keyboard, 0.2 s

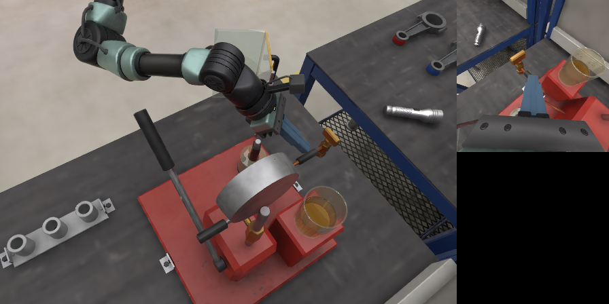R 188 558 324, 70 69 -17, -24 0 -97, 0. Camera 798, 6 88 48, 100 -7 0

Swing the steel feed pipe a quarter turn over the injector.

> d21 f7 s17
